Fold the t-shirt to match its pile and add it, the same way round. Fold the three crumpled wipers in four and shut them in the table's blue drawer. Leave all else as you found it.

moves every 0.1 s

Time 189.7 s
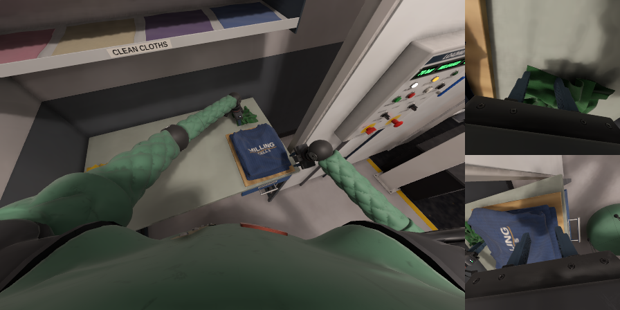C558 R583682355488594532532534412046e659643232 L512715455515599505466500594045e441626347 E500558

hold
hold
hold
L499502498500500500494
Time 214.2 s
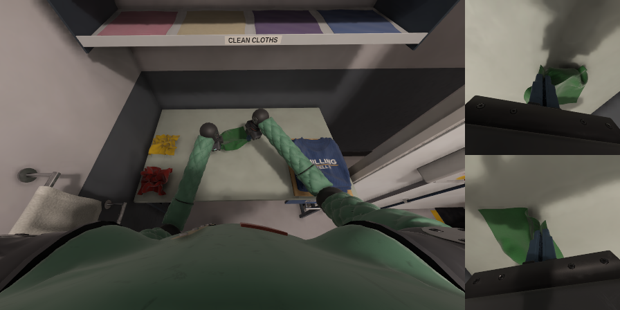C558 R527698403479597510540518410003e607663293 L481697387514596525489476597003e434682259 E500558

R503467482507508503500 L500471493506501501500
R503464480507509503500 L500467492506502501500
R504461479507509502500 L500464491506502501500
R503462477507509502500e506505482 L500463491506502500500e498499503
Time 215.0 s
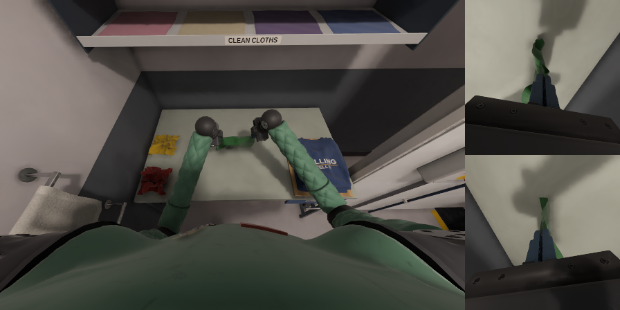C558 R530669387478591535516539409003e615667276 L482669380514590541495460591003e430682258 E500558

R502470481506508501500 L499469493506502500500
R501474484506507500500 L499475494505502500500
R501478487505507500500 L499479494505501501500
R501485491505506500500 L499485495504501501500
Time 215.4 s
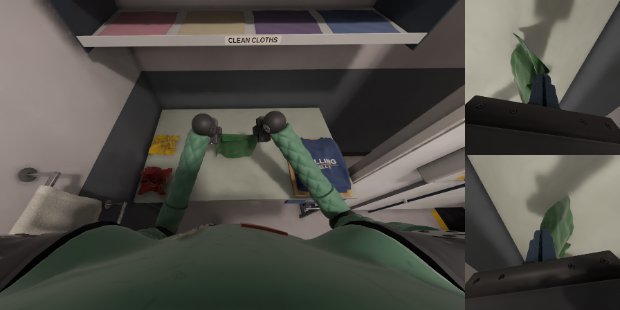C558 R532658380481587545506547412003e616668272 L482658378514587547497453588003e428681259 E500558

R500489494504505500500 L500489497504501500500
R499494496503503500500 L500494498
R499497498501501500500
L499499499
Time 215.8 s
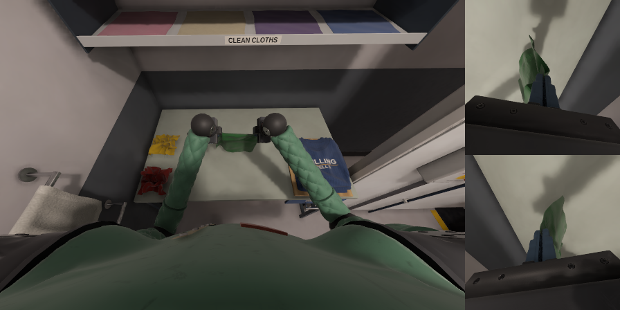C558 R532656379483585549502550414003e616669270 L482656378514585550498450587003e427681259 E500558

hold
hold
hold
R498499499
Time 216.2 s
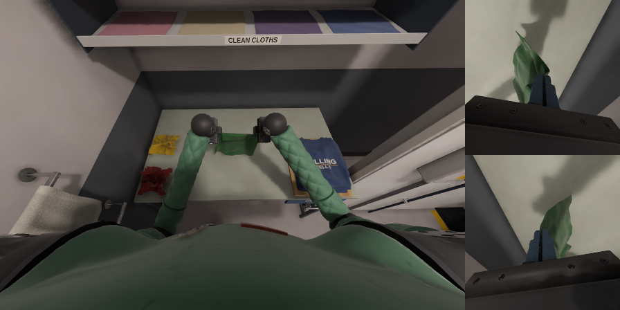C558 R532656379483586549502550413003e616669270 L482656378514586550498450587003e427681259 E500558

L498498498
hold
L498499499
hold
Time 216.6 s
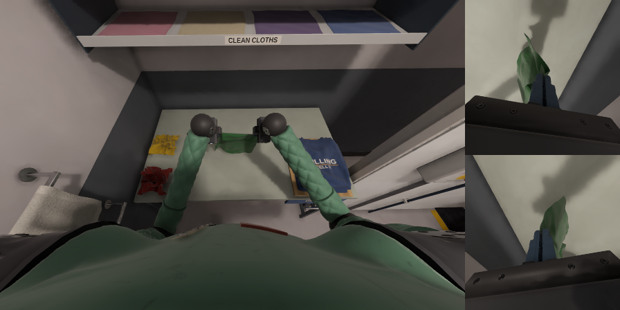C558 R532656379483586549502550413003e616669270 L482656377514586550498450587003e427681259 E500558

hold
hold
hold
hold
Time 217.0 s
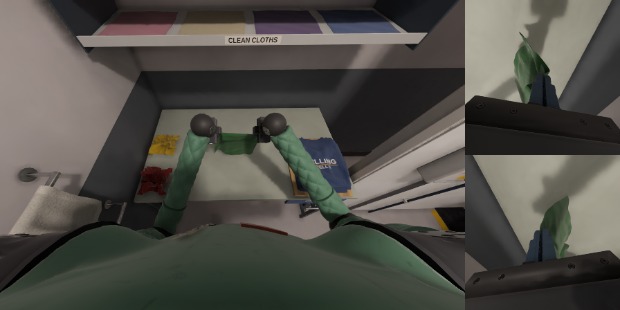C558 R532656379483586549502550413003e616669270 L482656378514586550498450587003e427681258 E500558

hold
hold
hold
hold
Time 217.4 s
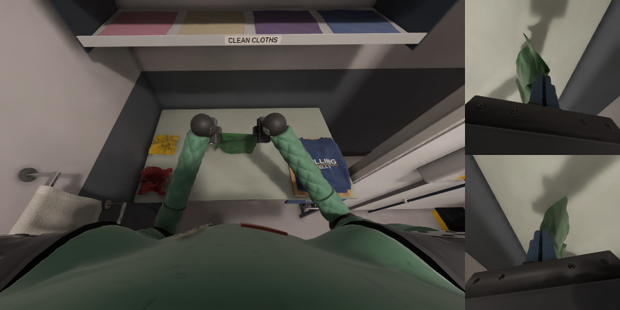C558 R532656379483586549502550413003e616669270 L482656378514586550498450587003e427681258 E500558

hold
hold
hold
hold
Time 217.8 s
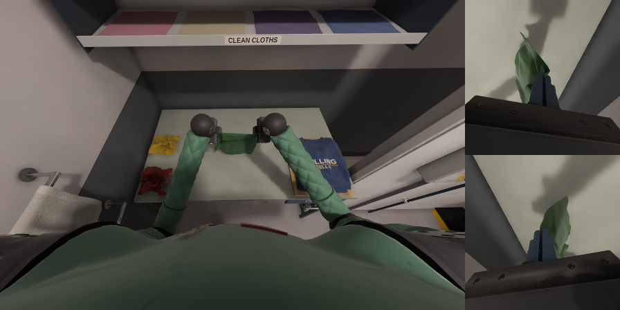C558 R532656379483586549502550413003e616669270 L482656378514586550498450587003e427681258 E500558

hold
hold
hold
hold
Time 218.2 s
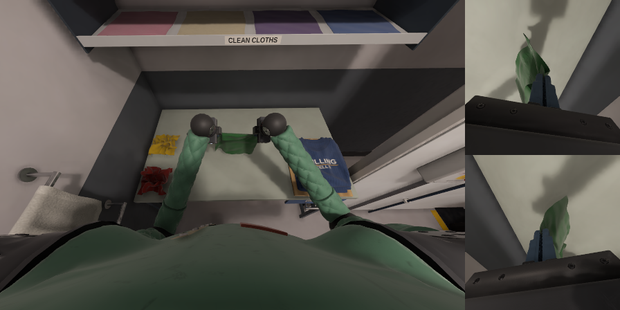C558 R532656379483586549502550413003e616669270 L482656378514586550498450587003e427681258 E500558

hold
hold
hold
hold
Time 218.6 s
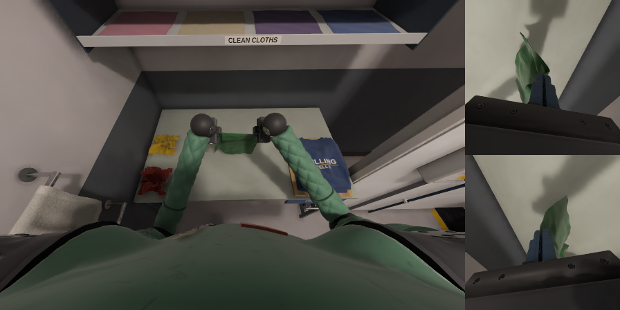C558 R532656379483586549502550413003e616669270 L482656378514586550498450587003e427681258 E500558

R499499499 L499501499
R498500500499500500500 L499505500499500500500e504500501
R498502501 L499509501
R498503502498500500500 L499512503499500500500
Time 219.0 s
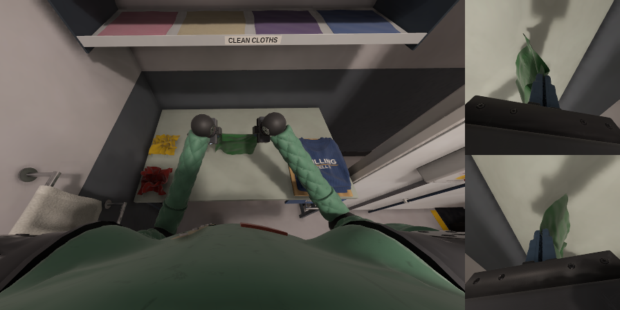C558 R532657380483586548502549413003e615669271 L482658378514586549498451587003e428681258 E500558

R498503503 L499514503498500500500
R498503504498500500500 L499514503
R498506504498500500500 L499515505498500500500
R499507506497500500500e492501506 L499514506497500500500
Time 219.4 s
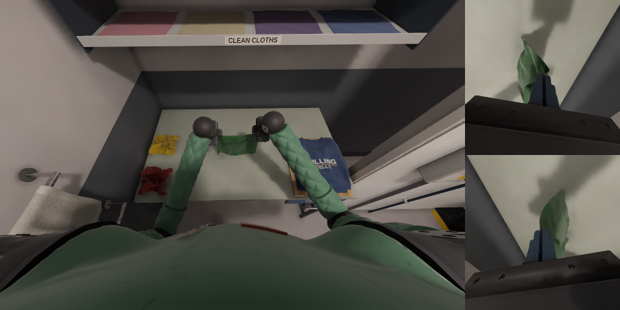C558 R531659381483587546502546411003e614669272 L482665380514587546498453588003e427681257 E500558

R499509508497500499500 L499514509497500500500
R499512511497500499500 L499516511497500500500e506499510
R498515513497500500500 L498517513496500500500
R498516515496500500500 L499518515496500499500
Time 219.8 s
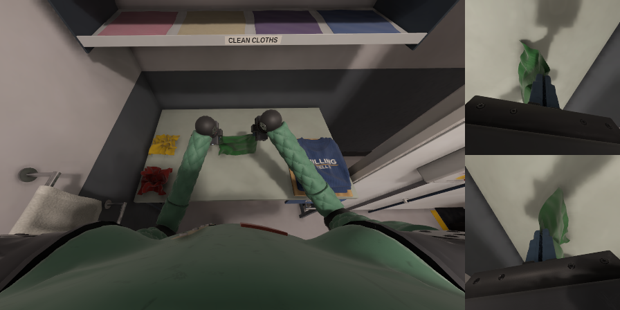C558 R531664385484589542502543410003e612669275 L482671384514589542498457590003e429681260 E500558

R499516516496500500500 L498518517496500499500
R499518518497500500500 L498519518496500500500
R499519518497500500500 L499518518496500500500
R499519518496500500500 L499518518496500500500
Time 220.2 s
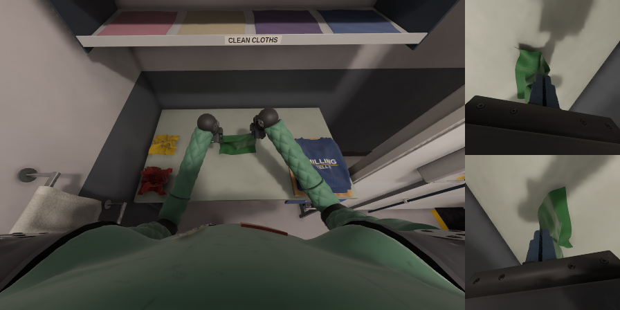C558 R531673394483592536502537407003e609669279 L482680392515592536498464593002e430680266 E500558

R499519518496500500500 L499517518496500500500e508495520
R499519518497500500500 L499517518495500500500e509495520
R498518517497500500500 L499515518496500500500e508495521
R499517517497500500500 L499514517496500500500
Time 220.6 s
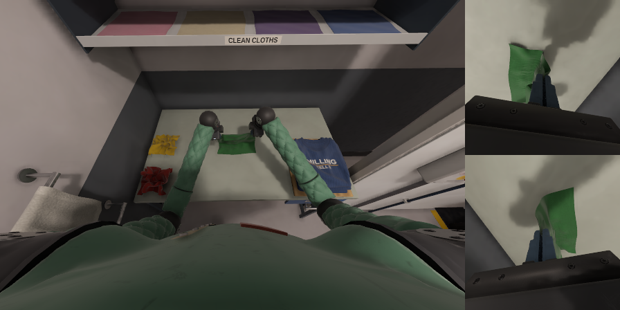C558 R530681402483594531502532405003e606668284 L481688400515594530498470595002e432678272 E500558

R499516515497500500500 L499513515496500500500
R499514513497500500500 L498512513496500500500
R499510511497500500500 L498510511497500500500
R499508509497500499500e488498512 L499507509497500500500
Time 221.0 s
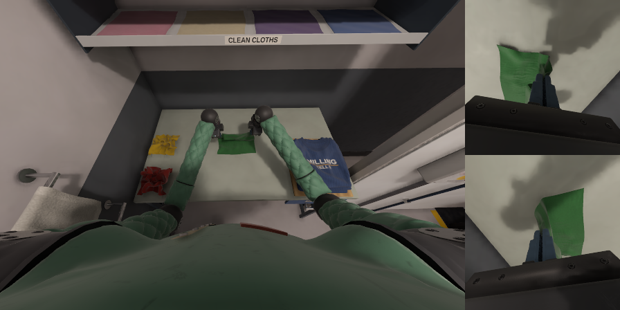C558 R530688408483595526502527404003e603667288 L481694406515596524498476597002e434677278 E500558

R499506506e490499509 L500504506
R499503503498500500500 L499502503498500499500
R500501501 L499500501
L499499500499500500500
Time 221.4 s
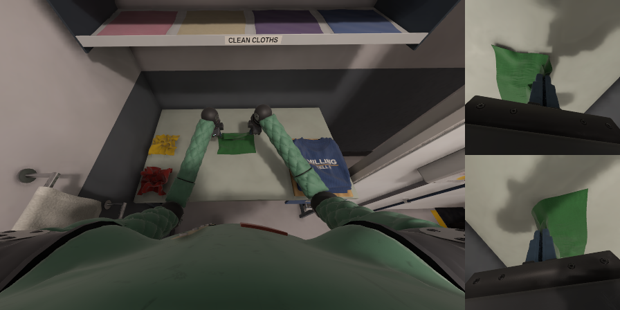C558 R530690410484596523502524403003e601667290 L481696408515596521498479598002e434676280 E500558

hold
L500498499
hold
hold
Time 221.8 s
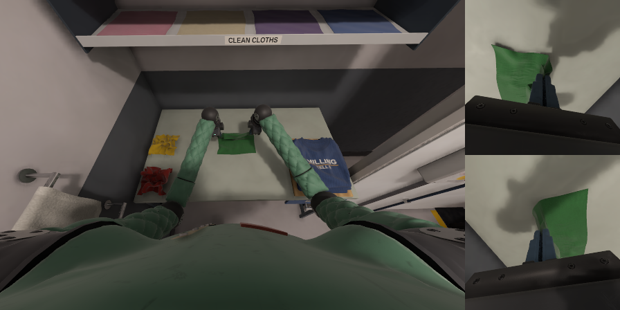C558 R530690410484596523502524403003e601667290 L481696409515597521498479598002e435676281 E500558

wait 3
R500500497499500500500 L499500497499500500500
R500503495497500500500 L499502495497500500500
R501508493495501500500 L499505493496500500500
R502512491495501500500 L499507491496500500500
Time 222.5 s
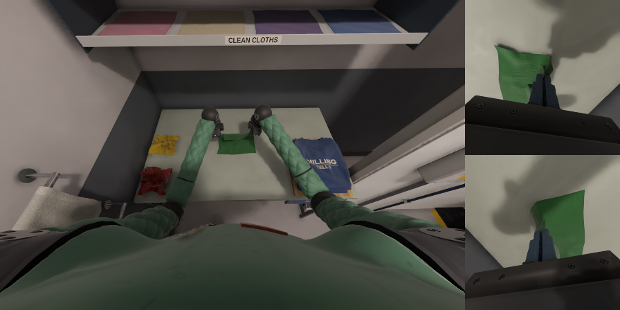C558 R531692409483596521502521402003e601667290 L481697408515597519498481598002e435676281 E500558

R503514489494500499500 L499509488496500500500
R503515488494499499500 L499510487495500500500
R503514488494500500500 L499510488495500499500
R503515488494500500500 L499510488495500499500
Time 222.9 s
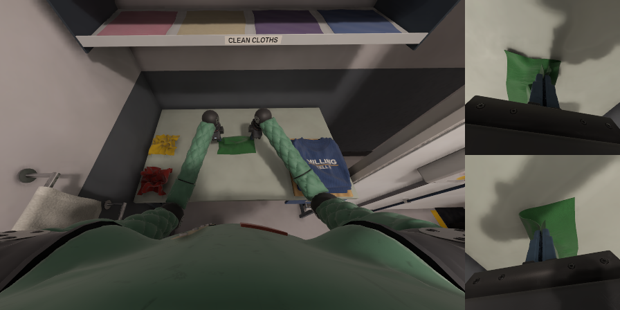C558 R532699404484598512502512401003e601667288 L481701403515598512498489599002e435676279 E500558

R503513488495500500500 L499509488495500500500
R502512488495500499500 L499509489495500501500
R502512488495500498500 L500509489495500501500
R502512489495500498500 L500509488495500501500e506500501
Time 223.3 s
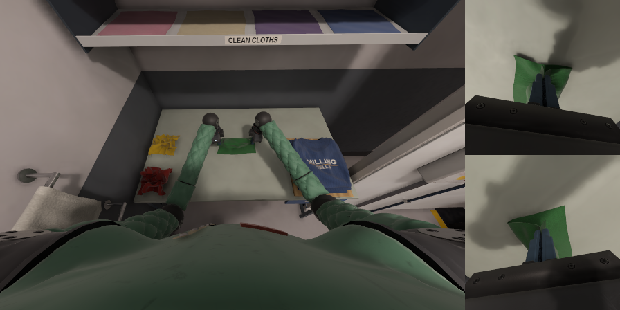C558 R533704400485599505502505400003e601668287 L481705399515599505498495600002e435677278 E500558

R503511489495500498500 L500509488496500502500
R503509490496500499500 L499507490496500502500
R502506492497500499500 L499505493496500501500
R500504495497500499500 L499503495497500501500
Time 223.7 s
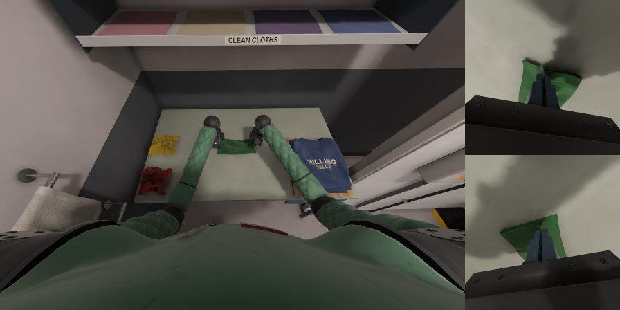C558 R535710396487599498502498400003e601668286 L481710395512599499498502600002e436677277 E500558

R499501497 L499501497498500500500
L499499498499500500500
hold
hold
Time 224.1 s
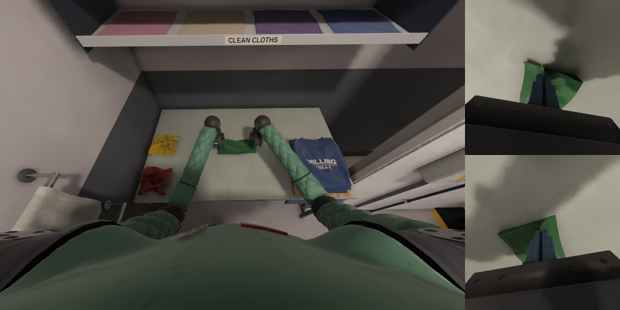C558 R535710395488599496502497400003e601668286 L481710394512599497498504600002e436677277 E500558

hold
R500501500 L499501500501500500500
R500504500501500500500 L499504500
R501507500502500500500 L499508500502500500500
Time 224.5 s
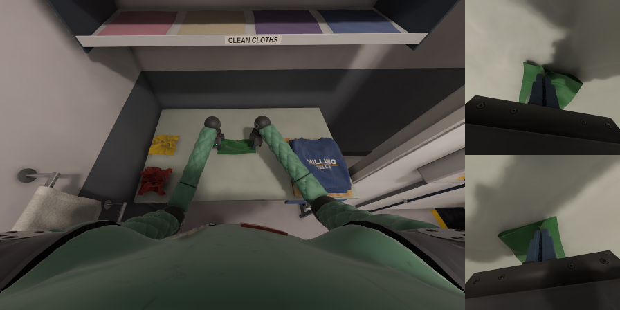C558 R535711395487599497502497400003e601668286 L481711394512599498498503600002e436677277 E500558

R501509500502500500500 L499509500
R501508501502500500500 L499508500502500500500
R500505500502500500510 L499505499502500500510
R500502498 L499502497
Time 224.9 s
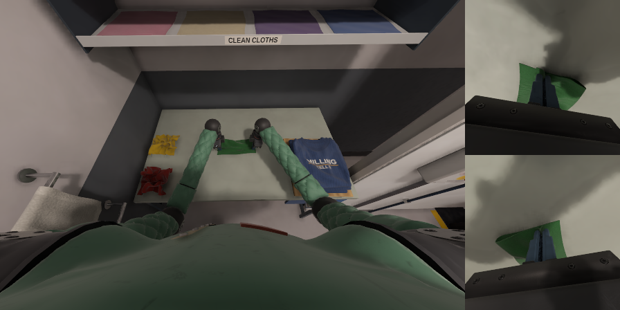C558 R535715396487599500502500400004e602669285 L481715394512599501498500600010e435678275 E500558

R500501495501500499516 L499500495500500500518
R500501494 L499500495
R500501494500500500506 L499499495500500500507
R499501494e495502499 L499499494
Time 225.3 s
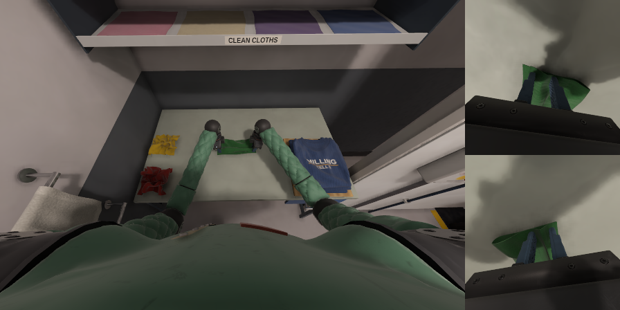C558 R536715395488599500502501400025e603669283 L481715393512599500498500600027e435678274 E500558

R499501494499500500506 L500499493500500499507
R499501494 L500499494
R499501495500500500506 L499500495500500500508
hold
